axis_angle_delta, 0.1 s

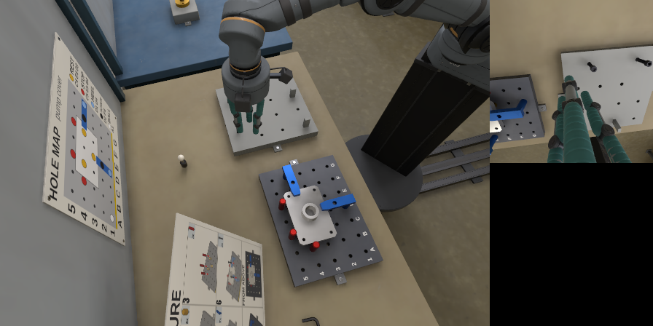R 589 -352 980, 0 0 -100, 6 -100 0, 32. Base. Camera 923 -52 1606, -34 -33 -88, -64 77 -4

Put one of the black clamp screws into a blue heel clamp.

position: -0.9 -4.2 -0.8; rotation: 0.00 -0.02 1.00 17.2
base: 0.0 0.0 0.0
